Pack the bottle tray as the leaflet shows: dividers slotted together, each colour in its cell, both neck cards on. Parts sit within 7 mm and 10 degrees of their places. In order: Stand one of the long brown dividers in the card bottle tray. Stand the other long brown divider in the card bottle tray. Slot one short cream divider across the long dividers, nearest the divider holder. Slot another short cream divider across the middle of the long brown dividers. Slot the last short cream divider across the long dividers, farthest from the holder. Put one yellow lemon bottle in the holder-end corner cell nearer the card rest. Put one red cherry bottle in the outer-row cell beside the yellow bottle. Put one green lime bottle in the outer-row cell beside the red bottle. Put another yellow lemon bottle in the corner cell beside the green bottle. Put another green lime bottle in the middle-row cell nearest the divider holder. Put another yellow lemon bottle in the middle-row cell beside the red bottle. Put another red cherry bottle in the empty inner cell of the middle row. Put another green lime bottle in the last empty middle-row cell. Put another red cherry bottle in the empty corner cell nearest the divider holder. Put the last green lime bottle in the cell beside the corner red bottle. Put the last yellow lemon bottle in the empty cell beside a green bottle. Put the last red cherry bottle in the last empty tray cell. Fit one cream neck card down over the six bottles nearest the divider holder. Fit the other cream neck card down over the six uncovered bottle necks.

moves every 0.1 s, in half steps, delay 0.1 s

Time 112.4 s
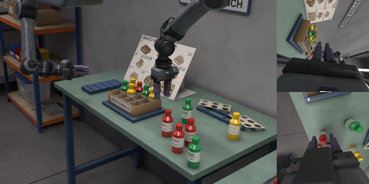C522 R528641579500600500580500560044e562527529 L441638655600500503500400500014e364568677

R526532450e484516438
R513536474
R505524493
R502510498
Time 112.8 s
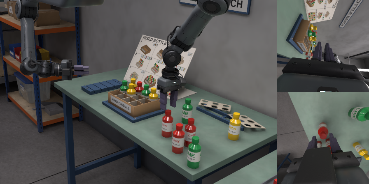C522 R534649567500600500580500560044e559530515 L441638656600500503500400500014e364568676

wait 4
R500500500
hold
hold
R500502500
R500506500
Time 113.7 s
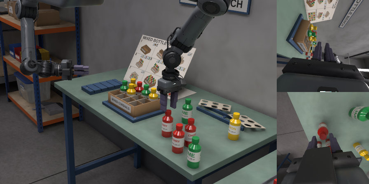C522 R534649567500600500580500560044e559530515 L441638655600500503500400500014e364568676

R500510498
R500512498
R500510500
R500510500
